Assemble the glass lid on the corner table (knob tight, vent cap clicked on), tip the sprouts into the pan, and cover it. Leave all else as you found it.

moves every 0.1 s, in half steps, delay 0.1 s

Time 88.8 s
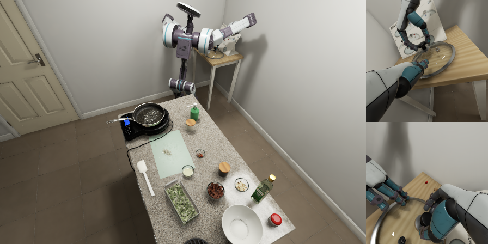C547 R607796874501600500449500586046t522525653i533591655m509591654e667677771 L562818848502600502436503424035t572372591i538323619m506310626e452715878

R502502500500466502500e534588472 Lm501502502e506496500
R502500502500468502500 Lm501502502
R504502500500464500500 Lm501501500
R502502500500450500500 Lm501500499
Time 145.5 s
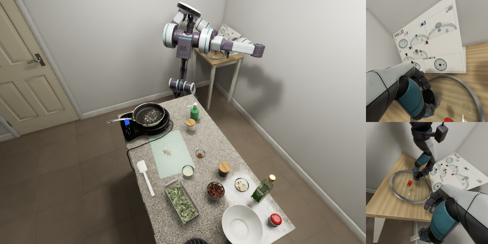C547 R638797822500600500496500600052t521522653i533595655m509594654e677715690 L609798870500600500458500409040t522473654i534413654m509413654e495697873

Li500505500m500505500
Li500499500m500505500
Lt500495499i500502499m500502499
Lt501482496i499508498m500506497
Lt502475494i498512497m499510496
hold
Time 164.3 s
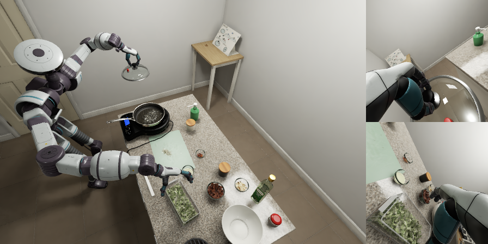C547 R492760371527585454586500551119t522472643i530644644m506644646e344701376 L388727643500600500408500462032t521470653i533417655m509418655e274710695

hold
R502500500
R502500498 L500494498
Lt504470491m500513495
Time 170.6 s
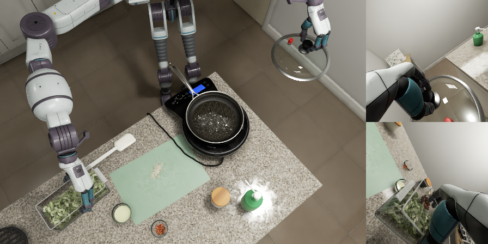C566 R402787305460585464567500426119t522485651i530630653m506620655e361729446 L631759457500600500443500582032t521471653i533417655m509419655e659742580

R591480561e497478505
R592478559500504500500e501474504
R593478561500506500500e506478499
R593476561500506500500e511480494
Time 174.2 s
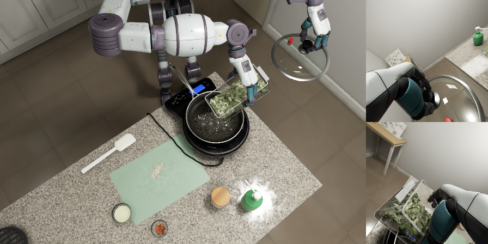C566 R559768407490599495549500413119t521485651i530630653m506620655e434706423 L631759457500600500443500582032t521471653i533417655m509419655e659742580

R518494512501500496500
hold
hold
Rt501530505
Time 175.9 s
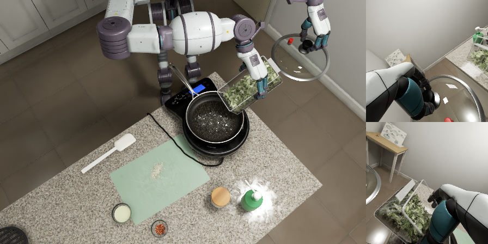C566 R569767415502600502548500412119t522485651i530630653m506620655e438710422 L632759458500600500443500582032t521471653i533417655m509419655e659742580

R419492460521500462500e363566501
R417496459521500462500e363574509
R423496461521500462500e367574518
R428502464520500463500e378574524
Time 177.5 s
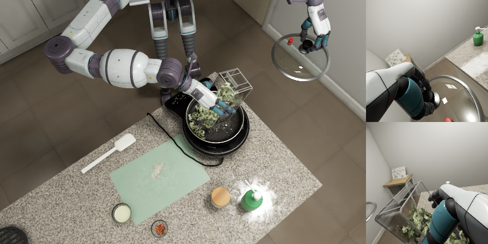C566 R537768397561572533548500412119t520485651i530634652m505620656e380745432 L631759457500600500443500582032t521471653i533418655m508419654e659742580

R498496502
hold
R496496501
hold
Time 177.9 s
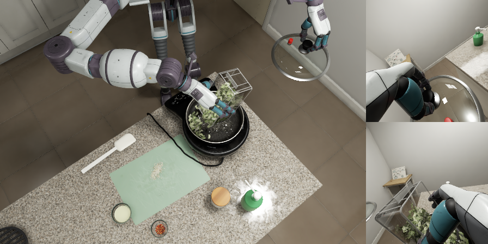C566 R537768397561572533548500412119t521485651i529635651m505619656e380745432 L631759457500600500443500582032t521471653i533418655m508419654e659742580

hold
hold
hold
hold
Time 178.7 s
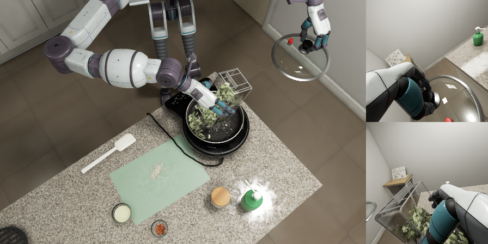C566 R537768397561572533548500412119t521485651i529635651m505619656e380745432 L631759457500600500443500582032t521471653i533418655m508419654e659742580

hold
hold
hold
hold
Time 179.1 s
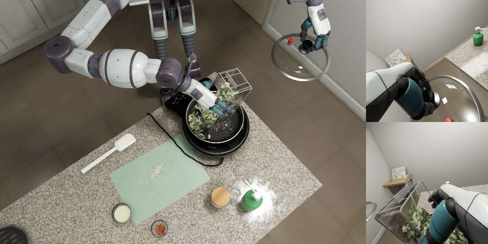C566 R537768397561572533548500412119t521485651i529631653m505619656e380745432 L631759457500600500443500582032t521471653i533418655m508419654e659742580

hold
hold
hold
hold
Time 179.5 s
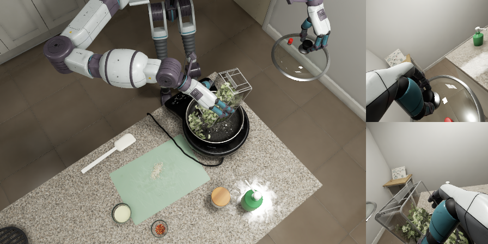C566 R537768397561572533548500412119t521485651i529631653m505619656e380745432 L631759457500600500443500582032t521471653i533418655m508419654e659742580

hold
hold
hold
hold
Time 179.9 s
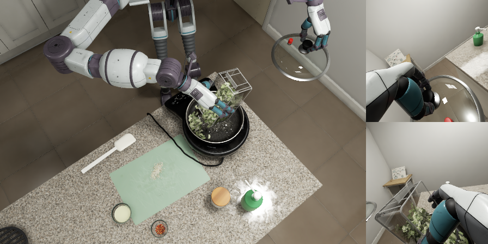C566 R537768397561572533548500412119t521485651i529631653m505619656e380745432 L631759457500600500443500582032t521471653i533418655m508419654e659742580

Rt501527505
hold
hold
hold
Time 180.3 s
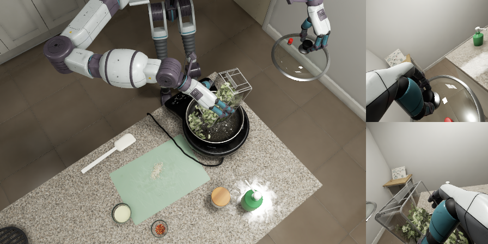C566 R537768397561572533548500412119t521485651i529631653m505619656e380745432 L631759457500600500443500582032t521471653i533418655m508419654e659742580

R504500482501500496500
R508502465504500493500
R509504457504500493500
R506504462504500493500
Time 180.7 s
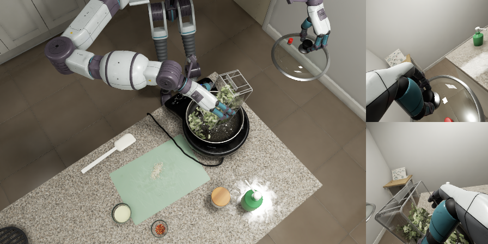C566 R538768394562571534548500412119t521485651i529631653m505619656e381747432 L631759458500600500443500582032t521471653i533418655m508419654e659742580

R504502472504500493500
R498500479504500493500
R497500487504500493500
R494502490504502493500
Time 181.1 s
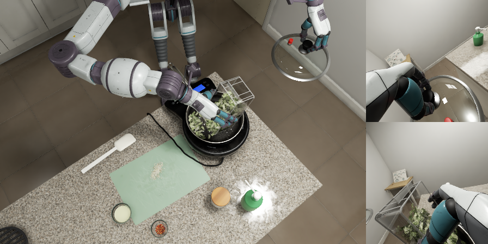C566 R539769387565567536548500412119t521485651i529631653m505619656e383750431 L631759457500600500443500582032t521471653i533418655m508419654e659742580

R490502500504502493500
R483500511504500493500e479506512
R476500524504500493500e472504516
R472498535504500493500e465506521
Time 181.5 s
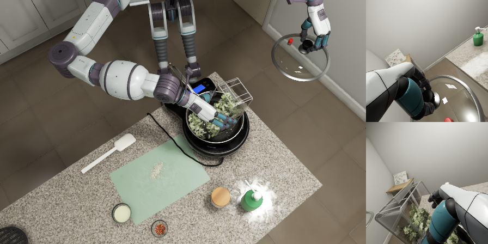C566 R538770387568563537548500412119t521485651i529631653m505619656e381753432 L631759457500600500443500582032t521471653i533418655m508419654e659742580

R470500545504500493500e460508524
R469500547504500493500e460508526
R470500545504500493500e461508526 Lt502470491i498519493m500513495
R473498541506498493500e466508525
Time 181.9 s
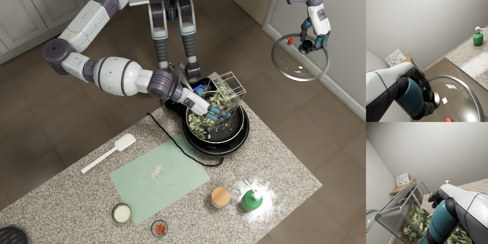C566 R532770395571559538547500412119t521485651i529631653m505619656e373754437 L631759457500600500443500582032t521471653i533418655m508419654e659742580

R477500532506498493500
R485498521504498493500
R494498501504500493500
R503498486505500495500
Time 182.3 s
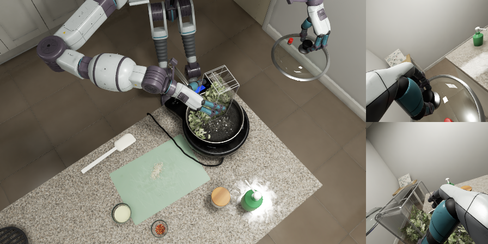C566 R528770401574555540548500412119t521485651i529631653m505619656e367756441 L631759458500600500443500582032t521471653i534418654m509419654e659742580

R511496470505500495500
R517498461504500493500
R520498453504500493500
R521498449504500493500e533514481
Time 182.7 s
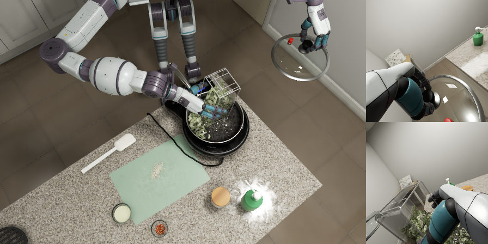C566 R530770396576551542548500412119t521485651i529631653m505619656e370758440 L631759457500600500443500582032t521471653i534418654m509419654e659742580

R521496449504500493500
R519498453504502493500
R514498464504502493500
R507496477504502493500
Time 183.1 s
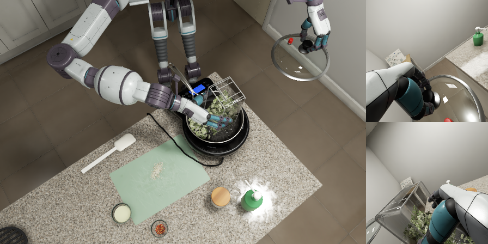C566 R535770386577546543548501412119t521485651i529631653m505619656e376762436 L631759457500600500443500582032t521471653i534418654m509419654e659742580

R500496492504500493500
R493498505502500492500
R489498514502500492500
R485500521504502493500
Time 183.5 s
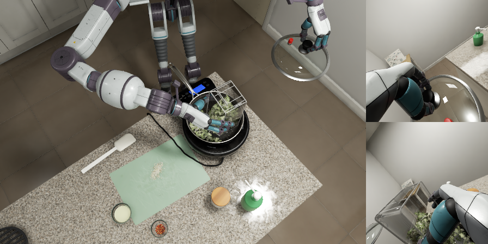C566 R536770383579542544548500412119t521485651i529631653m505619656e378765435 L631759457500600500443500582032t521471653i534418654m509419654e659742580

R483498531506500493500
R479500538506500493500
R475500548504500493500e462502524
R470500553504500493500e457498527
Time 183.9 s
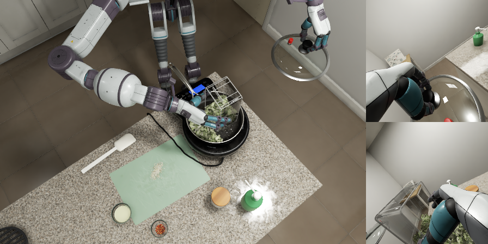C566 R533770388581537545548500412119t521485651i529631653m505619656e373767439 L631759457500600500443500582032t521471653i534418654m509419654e659742580

R468500563504498493500
R466500562504498493500
R476498542
hold
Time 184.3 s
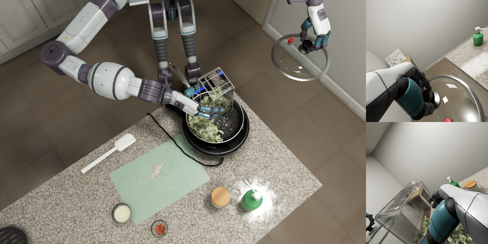C566 R527770400583533545548500412119t521485651i529631653m505619656e364767445 L631759457500600500443500582032t521471653i534418654m509419654e659742580

Lt504470492
hold
hold
hold
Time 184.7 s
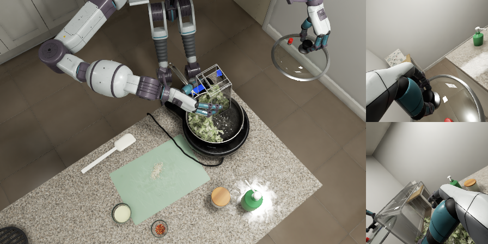C566 R526770402583532545548500412119t521485651i529631653m505619656e363767446 L631759457500600500443500582032t521471653i534418654m509419654e659742580

R497498503
hold
hold
hold
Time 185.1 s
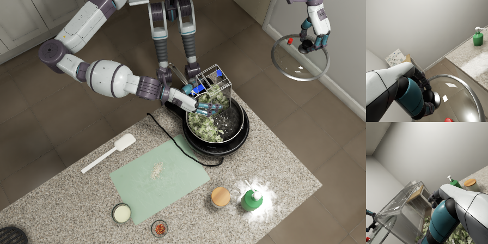C566 R525770402583532546548500412119t521485651i529631653m505619656e363767446 L631759458500600500443500582032t521471653i534418654m509419654e659742580

hold
hold
hold
hold
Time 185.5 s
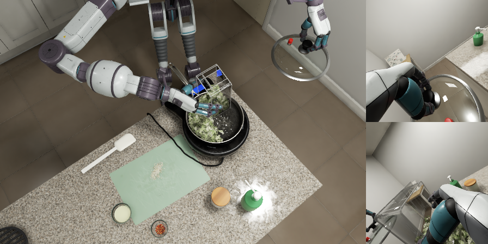C566 R526771402583532546548500412119t521485651i529631653m505619656e363767446 L631759457500600500443500582032t521471653i534418654m509419654e659742580

Ri499474506m502482500
hold
hold
hold
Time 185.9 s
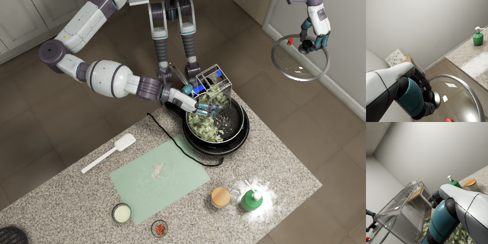C566 R526770402583532546548500412119t521485651i529632652m505619656e363767446 L631759457500600500443500582032t521471653i534418654m509419654e659742580

hold
hold
hold
hold
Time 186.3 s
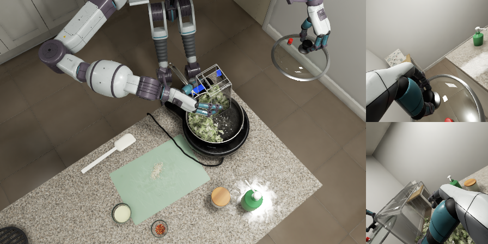C566 R525770402583532546548500412119t521485651i529632652m505619656e363767446 L631759457500600500443500582032t521471653i534418654m509419654e659742580

hold
hold
hold
Lt504468490
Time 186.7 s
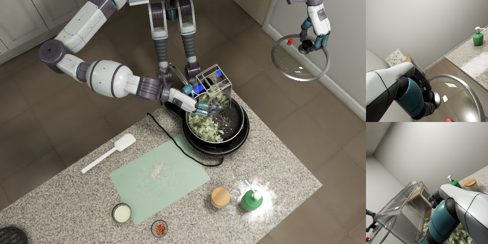C566 R525770402583532546548500412119t521485651i529632652m505619656e363767446 L631759457500600500443500582032t521471653i534418654m509419654e659742580

hold
hold
hold
hold
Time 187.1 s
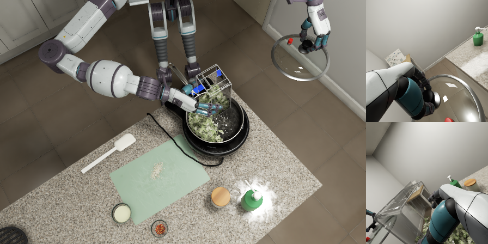C566 R525770402583532546548500412119t521485651i529632652m505619656e363767446 L631759457500600500443500582032t522471653i534418654m509419654e659742580

hold
hold
hold
hold
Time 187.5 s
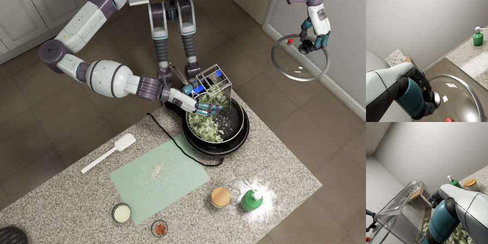C566 R525770402583532546548500412119t521485651i529632652m505619656e363767446 L631759457500600500443500582032t522471653i534418654m509419654e659742580

hold
hold
hold
hold
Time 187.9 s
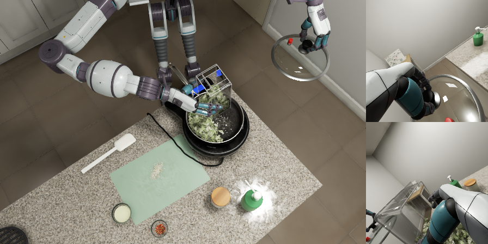C566 R525770402583532546548500412119t521485651i529632652m505619656e363767446 L631759457500600500443500582032t522471653i534418654m509419654e659742580

hold
hold
hold
hold
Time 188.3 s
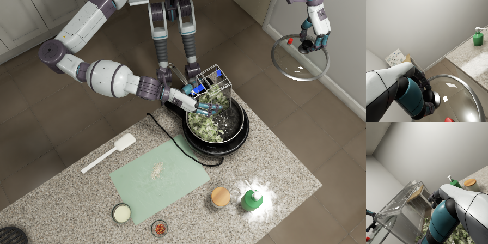C566 R525770402583532546548500412119t521485651i529632652m505619656e363767446 L631759457500600500443500582032t522471653i534418654m509419654e659742580

Rt503527505i498472506
hold
hold
hold
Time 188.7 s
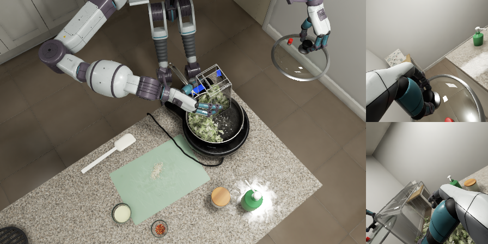C566 R525771402583532546548500412119t521485651i528631653m505619656e363767446 L631759457500600500443500582032t522471653i534418654m509419654e659742580

hold
hold
hold
Rt501528505
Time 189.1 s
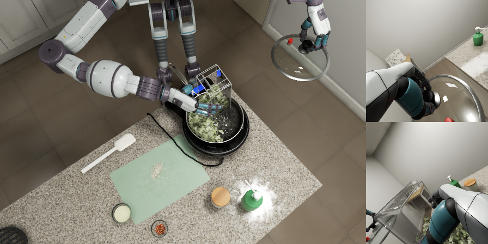C566 R525770402583532546548500412119t522485651i528631653m505619656e363767446 L631759457500600500443500582032t522471653i534418654m509419654e659742580

hold
hold
hold
hold
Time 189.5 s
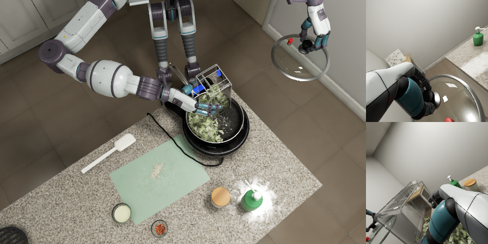C566 R525770402583532546548500412119t522485651i528631653m505619656e363767446 L631759457500600500443500582032t522471653i534418654m509419654e659742580

hold
Rt500528505i500473506
hold
hold
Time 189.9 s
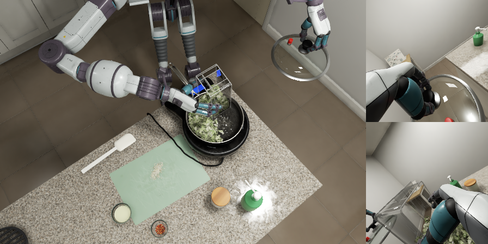C566 R525770402583532546548500412119t522485651i528631653m505619656e363767446 L631759457500600500443500582032t522471653i534418654m509419654e659742580

hold
hold
hold
hold
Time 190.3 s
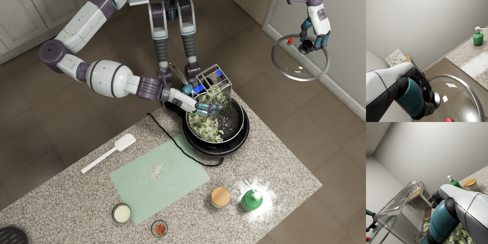C566 R525770402583532546548500412119t521485651i529632653m505619656e363767446 L631759457500600500443500582032t522471653i534418654m509419654e659742580

hold
hold
hold
hold
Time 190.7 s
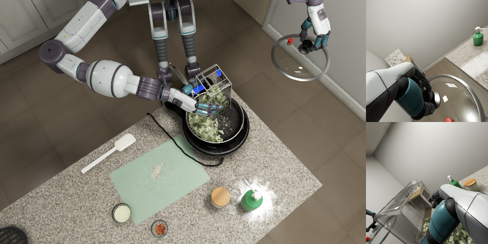C566 R525770402583532546548500412119t521485651i529632653m505619656e363767446 L631759457500600500443500582032t522471653i534418654m509419654e659742580

hold
hold
hold
hold
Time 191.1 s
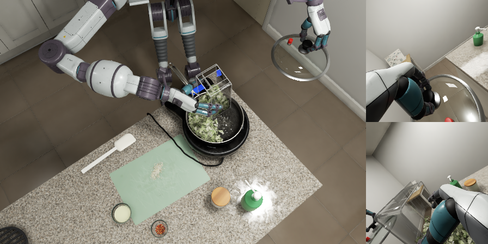C566 R525770402583532546548500412119t521485651i529632653m505619656e363767446 L631759457500600500443500582032t522471653i534418654m509419654e659742580

hold
hold
hold
hold
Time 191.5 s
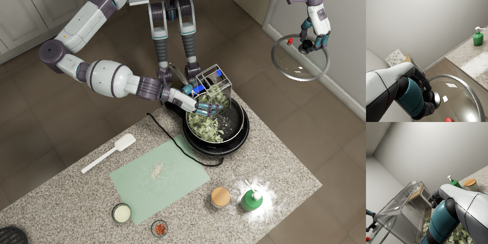C566 R525770402583532546548500412119t521485651i529632653m505619656e363767446 L631759457500600500443500582032t522471653i534418654m509419654e659742580

hold
hold
hold
hold
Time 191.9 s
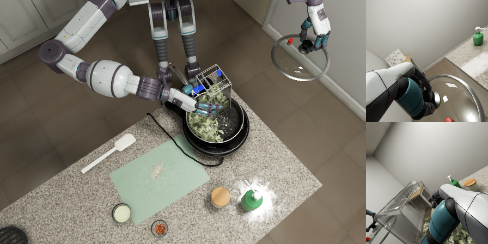C566 R525770402583532546548500412119t521485651i529632653m505619656e363767446 L631759457500600500443500582032t522471653i534418654m509419654e659742580

hold
R514500472503500497500
R529500443504500493500
R538504429504500491500
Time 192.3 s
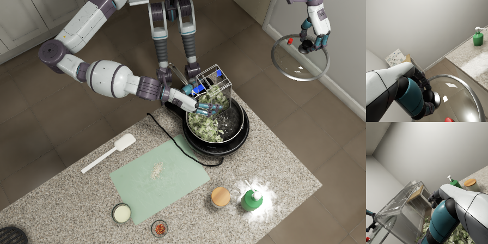C566 R526770400583532546548500412119t521485651i529632653m505619656e364768446 L631759458500600500443500582032t522471653i534418654m509419654e659742580

R534506436504502491500e553534475
R528504449506502491500e543528481
R522500458504502491500e538528486
R517500469504502491500t503527505i498472506m501483499
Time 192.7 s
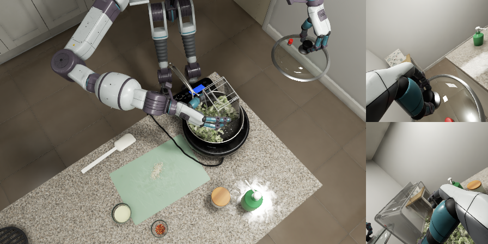C566 R534771387585526547548500413119t520485651i529632653m505619656e375776440 L631759457500600500443500582032t522471653i534418654m509419654e659742580

R514502474504502491500
R510504482504502491500
R504504491504500491500
R499502506506500491500
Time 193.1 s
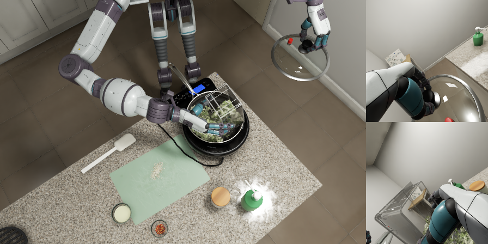C566 R537772381586520547548500412119t521485651i528631653m505619656e381782439 L631759457500600500443500582032t522471653i534418654m509419654e659742580

R491500521506500491500
R482502537504500491500
R475502548504500491500
R471504557504500493500
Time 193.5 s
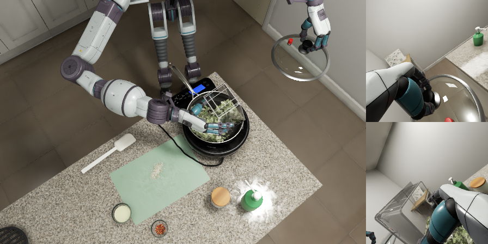C566 R535772384587513548548500412119t522485651i528631653m505619656e379787442 L631759457500600500443500582032t522471653i534418654m509419654e659742580

R468502561504500493500e453506535
R471502559504500493500t501528505m502483499
R474502554506500491500
R480504543506498491500
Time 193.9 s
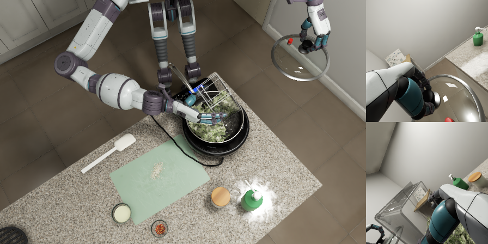C566 R530773396588509547547500412119t522485651i528631653m505619656e370788449 L631759457500600500443500582032t522471653i534418654m509419654e659742580

R487504530506498493500
R500504510504498493500
R508502492504498493500
R518504475504500493500
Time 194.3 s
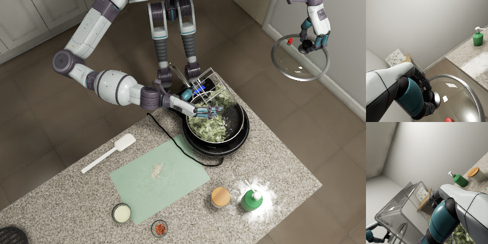C566 R527774402588503547548500412119t521485651i528631653m505619656e367792453 L631759458500600500443500582032t522471653i534418654m509419654e659742580

R524502466504500493500t500528505i500472506
R527502459504500493500
R528504455504500493500
R528502457504500493500
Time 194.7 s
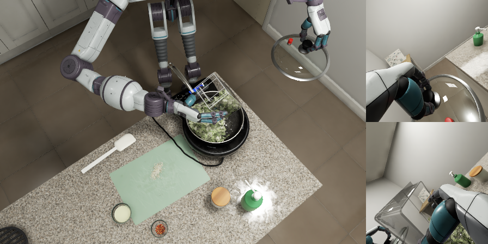C566 R531775396588498548548500412119t521485651i529631653m505619656e375799451 L631759457500600500443500582032t522471653i534418654m509419654e659742580

R527502463504500493500e546524487
R521504472504502493500
R512504482504502493500
R503504503506502493500
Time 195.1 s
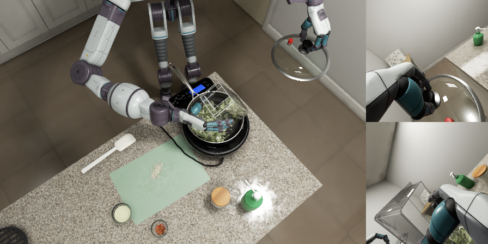C566 R537775388587493548548500413119t521485651i529631653m505619656e384804449 L631759457500600500443500582032t522471653i534418654m509419654e659742580

R496502520506502493500
R488502538504500491500
R484502546504500491500
R483502541504500491500
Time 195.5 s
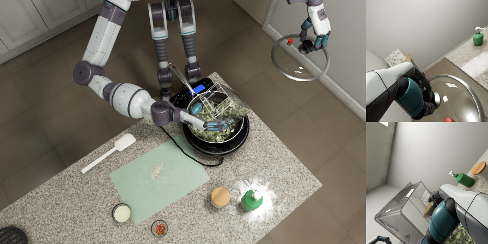C566 R537776390587488547548500412119t521485651i529631653m505619656e385809452 L631759457500600500443500582032t522471653i534418654m509419654e659742580

R485500530504500491500
R492504510506498491500
R497502493506498491500
R499498485505500489500
